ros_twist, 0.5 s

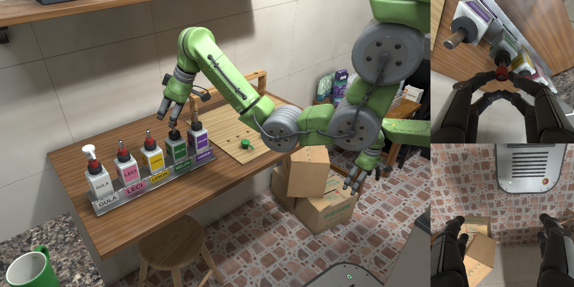R 252 -187 713, 0 0 -100, 0 100 0, 126, tips 18 -74 147, 18 74 147, -18 74 147, -18 -74 147. L 532 477 1102, 30 30 -91, -72 69 -1, 16, tips 18 14 147, 18 -17 147, -18 -6 143, -18 5 143. Base. Camera -244 773 1584, 70 -41 -58, -53 -85 -3

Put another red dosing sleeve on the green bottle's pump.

right_twist: {linear: {x: 0.000, y: 0.000, z: 0.000}, angular: {x: 0.00, y: 0.00, z: 0.00}}
right_gripper: {position: 0.126}
right_thumb: {thumb_x: 0.000, thumb_y: 0.000, thumb_z: 0.000}
right_index: {index_x: 0.000, index_y: 0.000, index_z: 0.000}
right_middle: {middle_x: 0.000, middle_y: 0.000, middle_z: 0.000}
right_ring: {ring_x: 0.000, ring_y: 0.000, ring_z: 0.000}
left_twist: {linear: {x: 0.000, y: -0.001, z: -0.049}, angular: {x: 0.00, y: 0.00, z: 0.00}}
left_gripper: {position: 0.001}
left_thumb: {thumb_x: 0.000, thumb_y: 0.000, thumb_z: 0.000}
left_index: {index_x: 0.000, index_y: 0.000, index_z: 0.000}
left_middle: {middle_x: 0.000, middle_y: 0.000, middle_z: 0.000}
left_ring: {ring_x: 0.000, ring_y: 0.000, ring_z: 0.000}
cmd_vel: {linear: {x: 0.000, y: 0.000}, angular: {z: 0.000}}
